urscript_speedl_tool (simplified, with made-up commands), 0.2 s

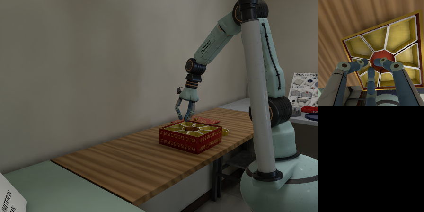R 123 319 1272, -20 98 -3, 98 20 3, 16, tips 0 -16 146, 14 8 146, -14 8 146. Base. Camera 447, 0 20 98, 100 0 0

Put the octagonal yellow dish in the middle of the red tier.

speedl(in_tool([0.052, 0.115, -0.029, -0.03, 0.09, 0.36]), a=5)
rq_move(220)
set_thumb([0.000, 0.000, 0.000])
set_index([0.000, 0.000, 0.000])
set_middle([0.000, 0.000, 0.000])
set_base([0.000, 0.000, 0.00])
